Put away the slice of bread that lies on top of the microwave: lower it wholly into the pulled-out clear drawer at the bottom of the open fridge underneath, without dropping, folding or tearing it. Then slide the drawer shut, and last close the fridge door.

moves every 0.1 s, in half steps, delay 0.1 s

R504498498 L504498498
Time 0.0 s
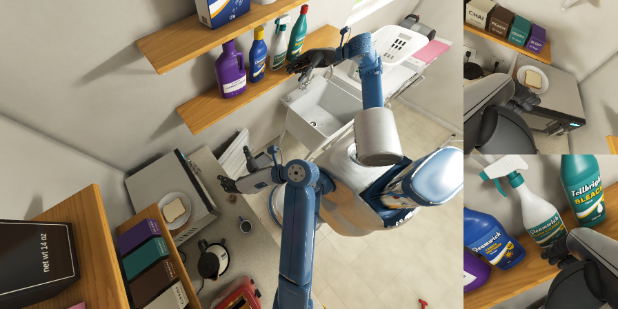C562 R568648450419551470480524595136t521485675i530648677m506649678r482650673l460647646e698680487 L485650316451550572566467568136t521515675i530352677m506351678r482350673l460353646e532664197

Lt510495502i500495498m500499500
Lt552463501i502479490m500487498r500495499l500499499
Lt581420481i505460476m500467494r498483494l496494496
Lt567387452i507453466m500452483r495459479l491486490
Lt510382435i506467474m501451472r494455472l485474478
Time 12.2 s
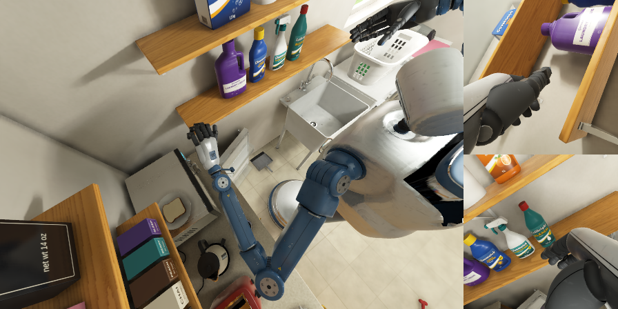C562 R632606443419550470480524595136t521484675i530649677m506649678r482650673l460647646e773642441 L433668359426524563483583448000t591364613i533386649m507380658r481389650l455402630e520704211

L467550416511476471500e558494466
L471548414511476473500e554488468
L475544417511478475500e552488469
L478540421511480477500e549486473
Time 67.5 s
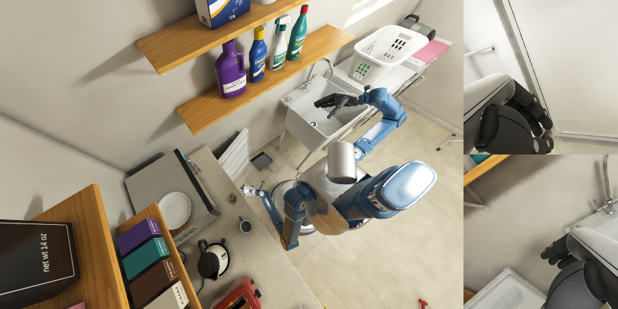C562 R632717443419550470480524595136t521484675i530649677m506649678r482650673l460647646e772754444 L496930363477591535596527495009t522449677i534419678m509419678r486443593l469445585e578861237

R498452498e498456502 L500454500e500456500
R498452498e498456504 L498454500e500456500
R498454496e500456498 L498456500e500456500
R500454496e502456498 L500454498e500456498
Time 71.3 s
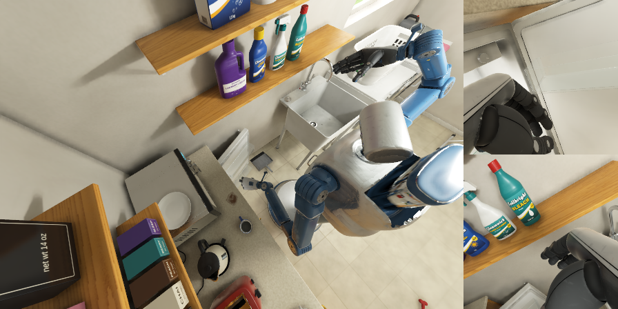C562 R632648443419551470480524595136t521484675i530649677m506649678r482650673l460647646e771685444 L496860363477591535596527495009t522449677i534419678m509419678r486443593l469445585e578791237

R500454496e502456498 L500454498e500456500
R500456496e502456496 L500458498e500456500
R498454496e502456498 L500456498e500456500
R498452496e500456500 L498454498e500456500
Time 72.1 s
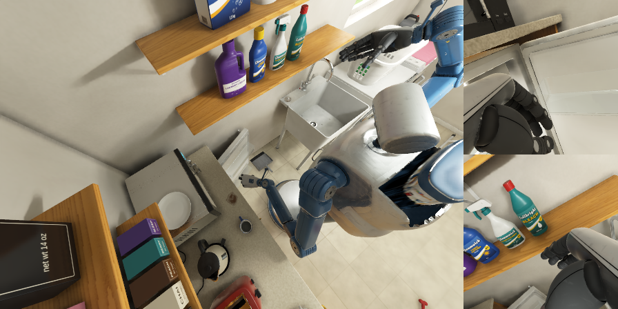C562 R632629443419551470480524595136t521484675i530649677m506649678r482650673l460647646e772666444 L496842364477591535596527495009t522449677i534419678m509419678r486443593l469445585e578773237

R499452494e498456502 L500454498e500456500
R498454496e500456500 L500456498e500456500
R498456496e502456498 L498456498e500456500
R498454496e502456498 L498456500e500456502
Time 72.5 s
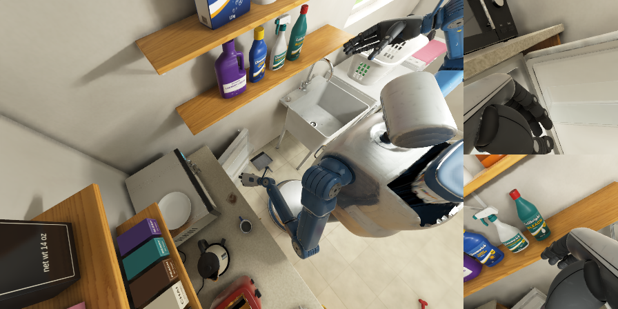C562 R632620443419550470480524595136t521484675i530649677m506649678r482650673l460647646e772657444 L496832363477591535596527495009t522449677i534419678m509419678r486443593l469445585e578763236

R498452496e500454500 L500452498e500456500
R500452496e500456500 L500454498e500456500
R500454496e500456502 L500454498e500456500
R501454494e500456500 L498456498e500456500
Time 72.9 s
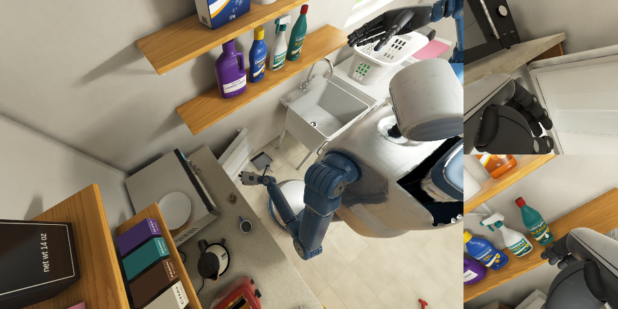C562 R632611443419550470480524595136t521484675i530649677m506649678r482650673l460647646e772647444 L496823364477591535596527495009t522449677i534419678m509419678r486443593l469445585e578754237

R499454494e500456500 L500456498e500456500
R498456496e502456498 L500456498e500456500
R498454496e502456498 L500456498e500456500
R498458496e505456492 L498458498e500456502
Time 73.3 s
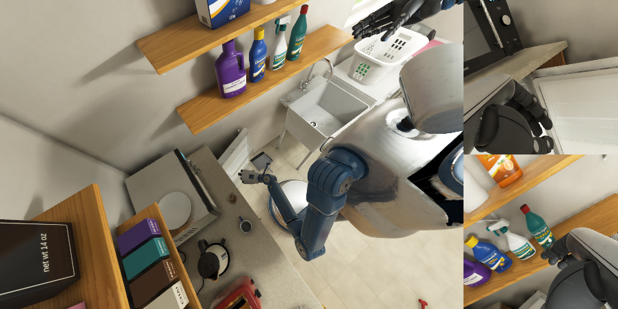C562 R632601443419550470480524595136t521484675i530649677m506649678r482650673l460647646e772638444 L496814364477591535596527495009t522449677i534419678m509419678r486443593l469445585e578745237

R500464496e512456483 L498466498e502458502
R500472496e510466485 L500474498e502468502
R501482494e505480494 L500484496e500480500
R499490494e500492502 L500492496e500492500
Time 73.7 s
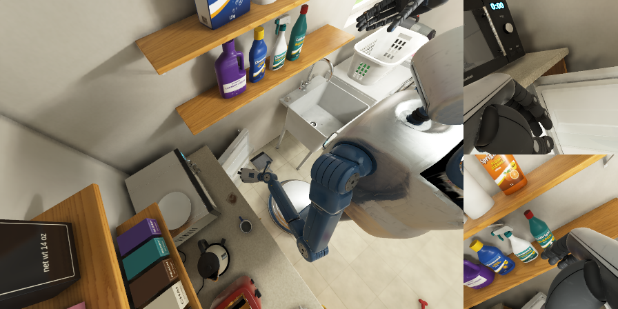C562 R632594443419551470480524595136t521484675i530649677m506649678r482650673l460647646e773629441 L496807364477591535596527495009t522449677i534419678m509419678r486443593l469445585e578736237

Le500498500
hold
hold
hold
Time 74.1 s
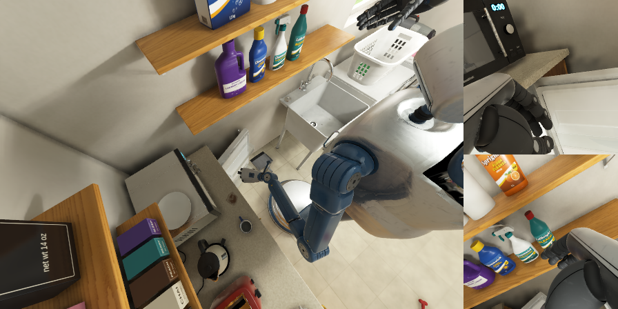C562 R632593443419550470480524595136t521484675i530649677m506649678r482650673l460647646e773628441 L496806364477591535596527495009t522449677i534419678m509419678r486443593l469445585e578735237

L484490520494506499500
L467484545488510499500
L448476569480514498500
L439472582476516497500e380526571
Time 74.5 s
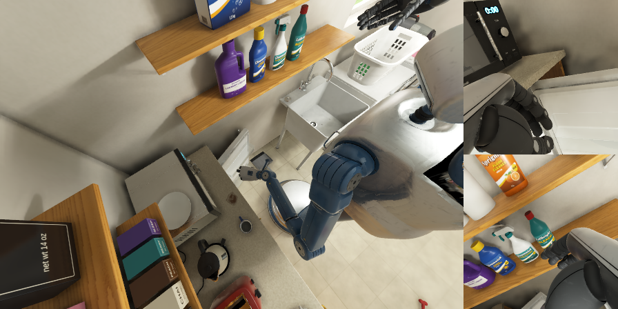C562 R632593443419550470480524595136t521484675i530649677m506649678r482650673l460647646e773628441 L493805368478592532596526490009t522449677i534419678m509419677r486443593l469445585e572737240

L434466591474518497500
L434466589472520497500
L434466589472520495500
L434466589474518495500e390502607
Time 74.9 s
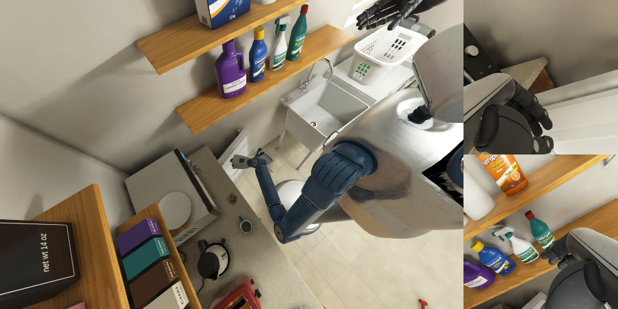C562 R631593443419550470480524595136t521484675i530649677m506649678r482650673l460647646e773629441 L480800385483597517594521474009t522449677i534419678m509419677r486443593l469445585e548742257

L432470587478516498500e402494608
L430476585482514498500e418490608
L425484582488510499500e435488601
L419490578494506499500
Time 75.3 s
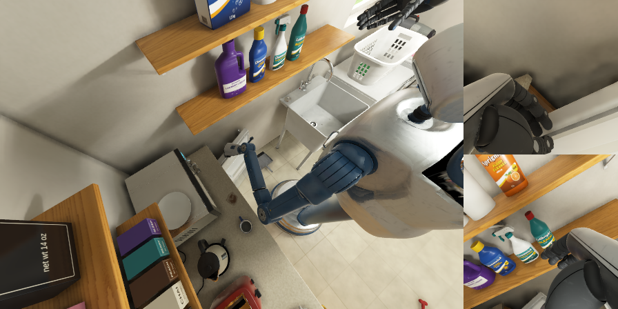C562 R632593443419550470480524595136t521484675i530649677m506649678r482650673l460647646e774628441 L466795403486599501591513460009t522449677i534419678m509419677r486443593l469445585e528742280

L418496571
L418500568
L429518561504500500500
L440538550
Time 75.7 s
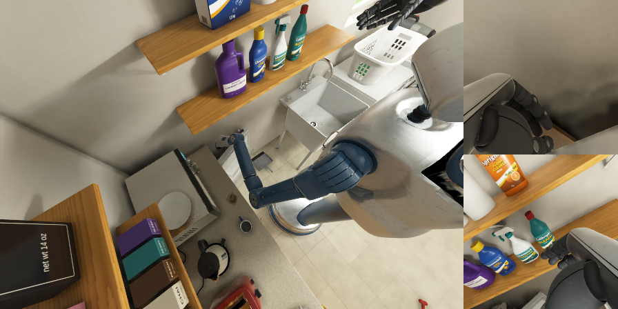C562 R632593443419550470480524595136t521484675i530649677m506649678r482650673l460647646e774628441 L448794419487599497590510457009t522449677i534419678m509419677r486443593l469445585e518739300

L463558528
L483568512e505502525
L498572500e513506513
L507570495504498504500e519510512
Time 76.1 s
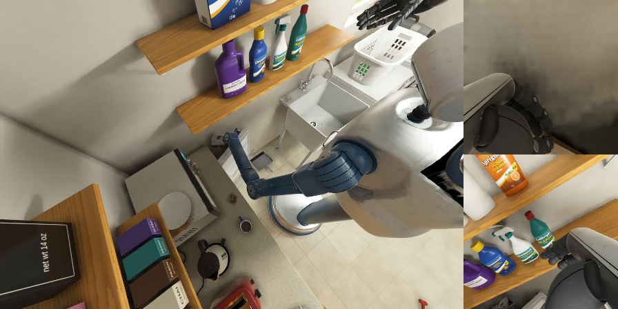C562 R632593443419550470480524595136t521484675i530649677m506649678r482650673l460647646e774629441 L439805427488599497590509457009t522448677i534419678m509419677r486443593l469445585e516737311

L532564487500496504500
L557554480495494506500
L579534472491492505500
L597520462487490505500t499505501
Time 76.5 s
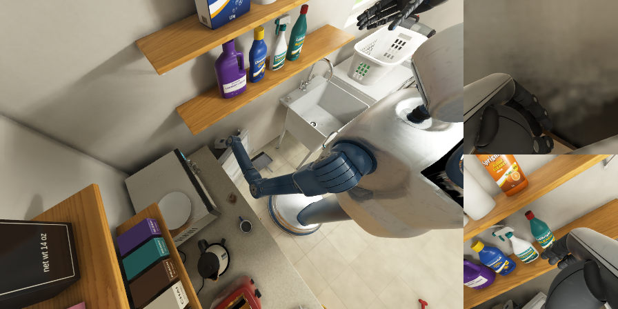C562 R632593443419550470480524595136t521484675i530649677m506649678r482650673l460647646e774629441 L444817426486599495590511459004t522444676i534419678m509419677r486443593l469445585e521740312

L608518451487490509500t500510502
L601512445487488511500t500511502e558526470
L589506437485488508500t500508502
L580504432483488506500t500504501
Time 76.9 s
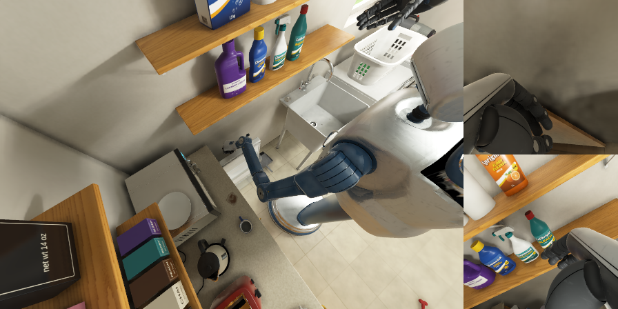C562 R632593443419550470480524595136t521484675i530649677m506649678r482650673l460647646e774629441 L463819417483597486593511465009t521449677i534419678m509419677r486443593l469445585e532745306

L573506425483488504500t500501500
L567506419483488504500t500499500
L558506412483488504500e531510457
L553506405481488504500t498501500
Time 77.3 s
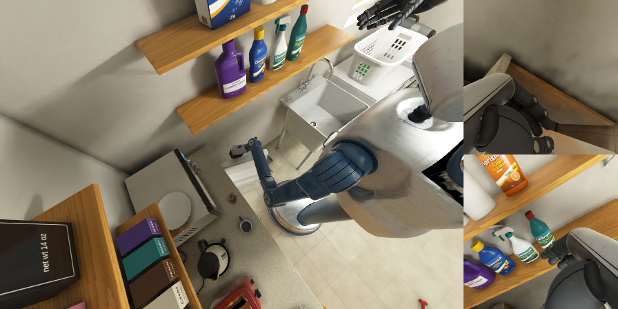C562 R632593443419550470480524595136t521484675i530649677m506649678r482650673l460647646e773628441 L478819402480595474595512472009t523449677i534419678m509419677r486443593l469445585e542749298

L543504400482488502500
L537506397480488502500
L526506394480486502500m499506498
L519506395481484504500t500499500e513496457
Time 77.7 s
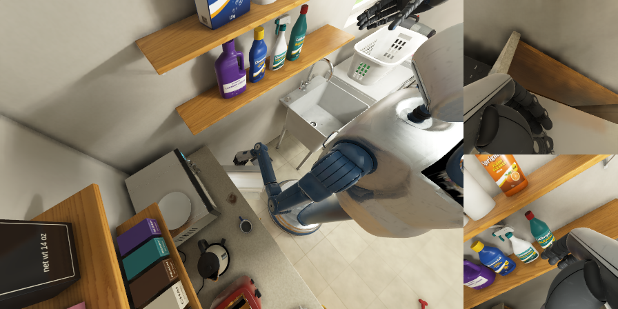C562 R632593443419550470480524595136t521484675i530649677m506649678r482650673l460647646e773629441 L487819383480590462597512477011t521449677i534419678m510414679r486443593l469445585e547750288

L511508397487484507500t500499500m499504499
L507512402495484510500
L503518416505486513500
L505522434514488518500
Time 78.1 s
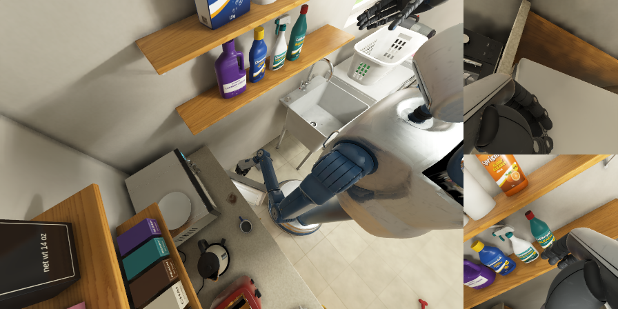C562 R632593443419550470480524595136t521484675i530649677m506649678r482650673l460647646e773628441 L490821362480586454598515487008t521449677i534419678m509420677r486443593l469445585e551749276

L503520450518488518500m500499501
L503518458516490518500r500500501
L500520462514492516500m500499501
L500518464512494515500m500499500e509492471
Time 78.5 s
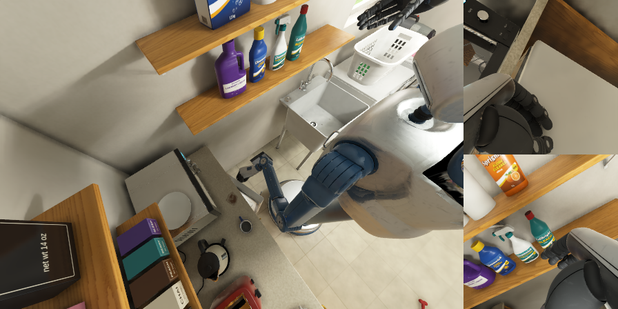C562 R632593443419550470480524595136t521484675i530649677m506649678r482650673l460647646e773628441 L490825352473588462596528497008t521449677i534419678m509420678r486443593l469445585e557747266

L496516461512494515500
L494518459512494515500
L494518459512496515500r499499500
L494516459512496515500
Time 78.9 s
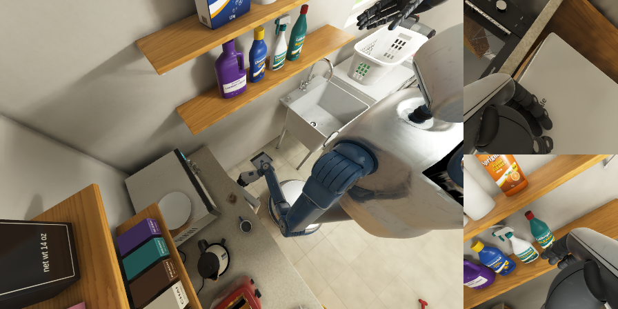C562 R632593443419550470480524595136t521484675i530649677m506649678r482650673l460647646e773628441 L490829345465588468592539504009t521449677i534419678m509419678r486443594l469445585e559745260

L492518459512496517500
L490520459510496517500
L490520459510496517500r501500500
L488518460510496515500m500498501
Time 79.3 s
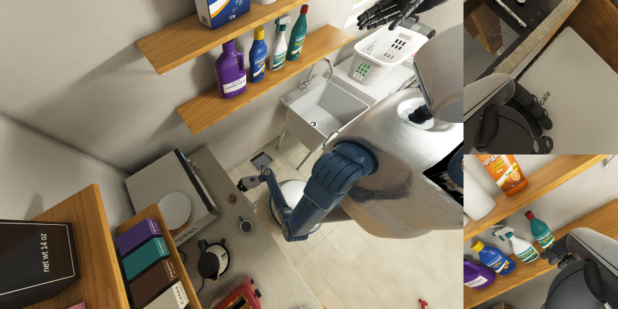C562 R632593443419550470480524595136t521484675i530649677m506649678r482650673l460647646e773628441 L488832337455585475587549510008t521449677i534419678m509420678r485443594l469445585e561744255

L490516465509496513500
L491510473507498511500
L496506483
Lm500499500
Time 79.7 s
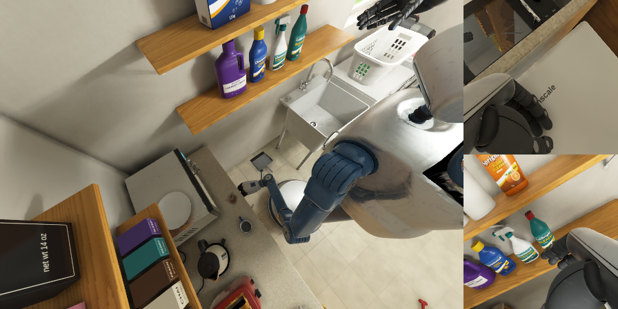C562 R632593443419550470480524595136t521484675i530649677m506649678r482650673l460647646e773628441 L485835331447582479581557515009t521449677i534419678m509418678r486443594l469445585e563743253

Lm500500499
hold
Lm500501500
L496498496500498500500
L493498493
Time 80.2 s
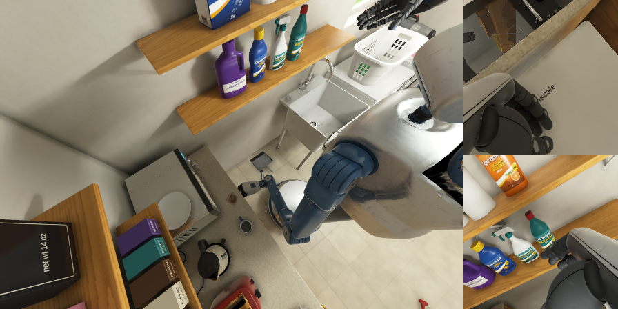C562 R632593443419550470480524595136t521484675i530649677m506649678r482650673l460647646e773628441 L485835330446582479581557515009t521449677i534419678m509418678r486443594l469445585e563743253

L491500493
L491500493
L491500493
L491498491
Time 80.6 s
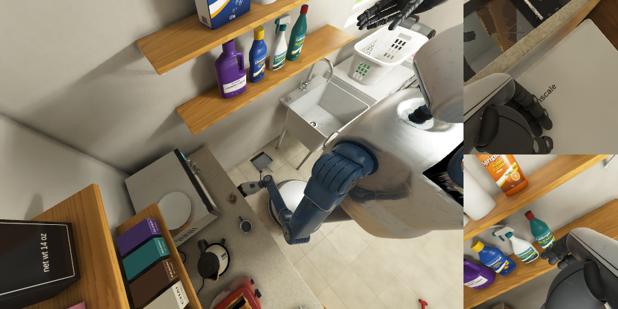C562 R632593443419550470480524595136t521484675i530649677m506649678r482650673l460647646e773628441 L484835329446582479581557516009t521449677i534419678m509419678r486443594l469445585e562743253

L491500491
L491500491e488498497
L489500491
L487500489m500496501
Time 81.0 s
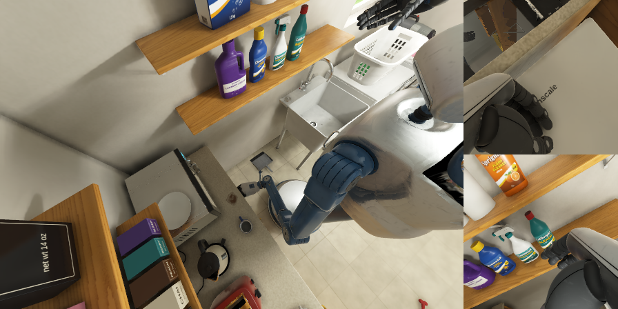C562 R632593443419550470480524595136t521484675i530649677m506649678r482650673l460647646e773628441 L482835328446582479581557515007t521449677i534419678m509422677r486443594l469445585e561743252

L502502498m500494502
L504502498m500491503
R499498494 Lm500492503
hold
